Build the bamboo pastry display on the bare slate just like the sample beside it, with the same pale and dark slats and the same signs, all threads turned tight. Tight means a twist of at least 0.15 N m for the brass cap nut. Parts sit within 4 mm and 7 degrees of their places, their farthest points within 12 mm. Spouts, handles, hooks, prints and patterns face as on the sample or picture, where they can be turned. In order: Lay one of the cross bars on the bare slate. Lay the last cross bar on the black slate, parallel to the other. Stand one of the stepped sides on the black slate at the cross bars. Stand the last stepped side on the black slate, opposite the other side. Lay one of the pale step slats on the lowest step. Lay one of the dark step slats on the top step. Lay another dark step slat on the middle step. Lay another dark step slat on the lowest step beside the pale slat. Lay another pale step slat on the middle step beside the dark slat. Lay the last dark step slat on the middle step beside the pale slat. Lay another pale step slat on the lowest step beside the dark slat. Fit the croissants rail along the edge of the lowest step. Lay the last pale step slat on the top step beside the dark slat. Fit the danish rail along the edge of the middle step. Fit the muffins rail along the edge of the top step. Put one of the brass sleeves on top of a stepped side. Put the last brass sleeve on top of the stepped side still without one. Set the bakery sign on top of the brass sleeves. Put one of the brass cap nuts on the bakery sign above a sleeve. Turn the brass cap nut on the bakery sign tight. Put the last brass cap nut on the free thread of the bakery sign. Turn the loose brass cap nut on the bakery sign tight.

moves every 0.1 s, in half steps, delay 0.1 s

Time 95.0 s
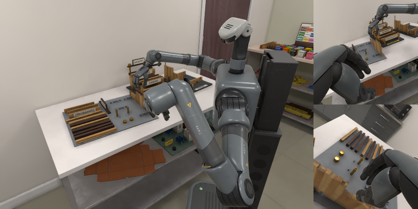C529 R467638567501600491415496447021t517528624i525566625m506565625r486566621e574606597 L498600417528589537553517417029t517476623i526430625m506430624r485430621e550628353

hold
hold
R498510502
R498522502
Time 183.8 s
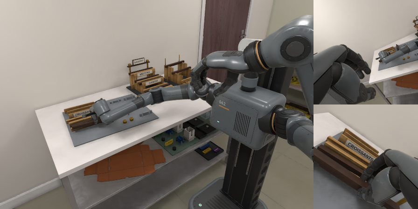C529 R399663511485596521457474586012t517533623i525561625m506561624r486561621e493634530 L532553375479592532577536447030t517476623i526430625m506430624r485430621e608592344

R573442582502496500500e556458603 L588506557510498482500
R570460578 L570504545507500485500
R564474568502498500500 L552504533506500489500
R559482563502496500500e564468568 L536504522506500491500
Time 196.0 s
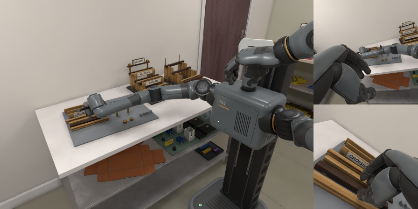C529 R389660516483596521452474584018t516530623i525564625m506564624r486564621e491630525 L558555391495592540583526451030t517476623i526430625m506430624r485430621e624593343

R500522500
R500518500
hold
R500504498
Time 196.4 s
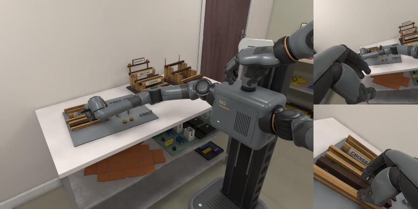C529 R389664516484596521452474584018t516530623i525564625m506564624r486564621e491632525 L558555392496592540583526451030t517476623i526430625m506430624r485430621e624593343

hold
R500500500
R500502500
R500514498
R500526498
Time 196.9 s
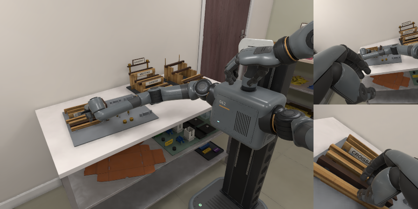C529 R389665516483596520452474584018t516530623i525564625m506564624r486564621e491632525 L558555392495592540583526451030t517476623i526430625m506430624r485430621e624593343

R500530498
R500526498
R503520496
R503512496
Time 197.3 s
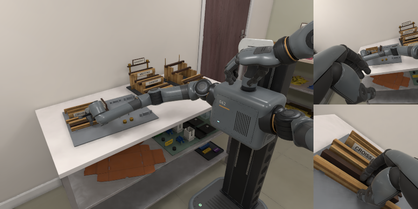C529 R389671515484596520452474584018t516530623i525564625m506564624r486564621e492635524 L558555392495592540583526451030t517476623i526430625m506430624r485430621e624593343

R503506496
hold
hold
Rt500503500i500496500m500497500r500496500
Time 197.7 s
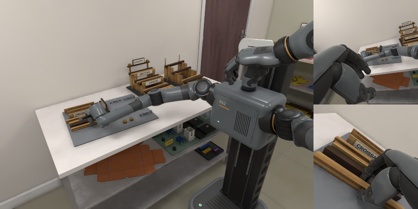C529 R389673514483596521452474584018t516530623i525564625m506564624r486564621e492636524 L558555391495592540583526451030t517476623i526430625m506430624r485430621e624593343

Rt500504500i499495500m500495500r500495500
Rt500505500i499494500r500495500
Rt501500500i500500499m500498500r500500499
Rt501509497i500495498m500499499r500498499
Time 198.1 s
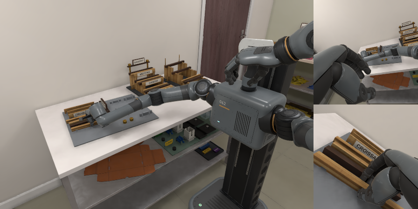C529 R389672514483596521452474584014t516530624i525561625m506561625r486561621e492636524 L558555391495592540583526451030t517476623i526430625m506430624r485430621e624593343

Rt502517494i499491496m500497498r500497499
Rt502522492i499488496m500496498r500498499
Rm500495498r500498499
Rt502520493i499488496r500498499
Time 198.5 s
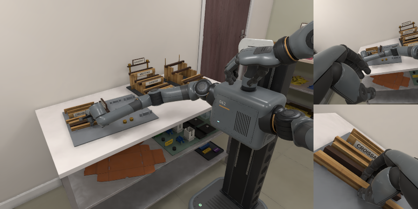C529 R389673514484596520452474584012t517533623i525561624m506561624r486561621e492636524 L558555391495592540583526451030t517476623i526430625m506430624r485430621e624593343

hold
hold
R500480500
R503456505500498500500
R516428524502488502500
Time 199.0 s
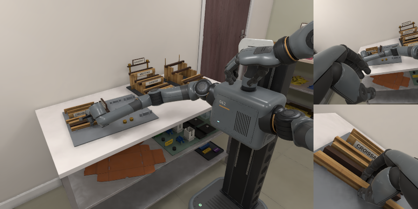C529 R389671514484596521452474584012t517533623i525561624m506561624r486561621e492635524 L558555392496592540583526451030t517476623i526430625m506430624r485430621e624593343

R530410545502476502500e533454599
R543402568502466502500e557432628
R550406576504462503500e574408627
R542430555504468503500
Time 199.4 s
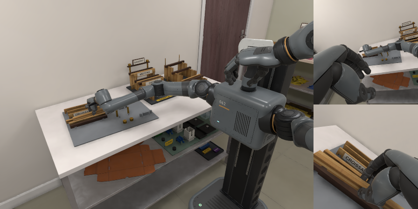C529 R395655523479596519440472575012t517533623i525561624m506561624r486561621e498626542 L558555391496591540583526451030t517476623i526430625m506430624r485430621e624593343

R526454532502478502500
R518472524502484500500e544424534
R513474517502484500500e542392515
R516474513502484500500e544348485
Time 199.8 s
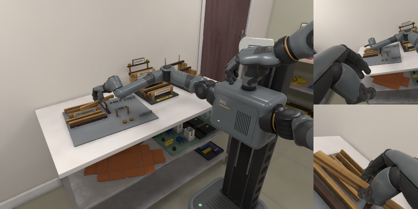C529 R401644533474595516428470563012t516533623i525561624m506561624r486561621e511608557 L558555391495591540583526451030t517476623i526430625m506430624r485430621e624593343

R519472518500484500500e546348465
R526464532500482500500e555368460
R534448552502474500500e576388467
R539442561502472502500e580416480
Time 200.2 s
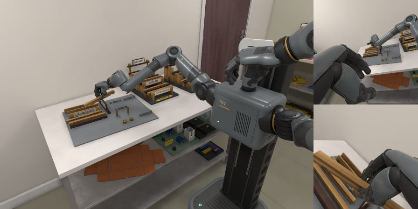C529 R405638538472595513421469553012t516533623i525561624m506561624r486561621e521578552 L558555391495592540583526451030t517476623i526430625m506430624r485430621e624593343

R532452552502478502500e564456499
R520472533500486502500e537486510
R506490511500494500500
hold
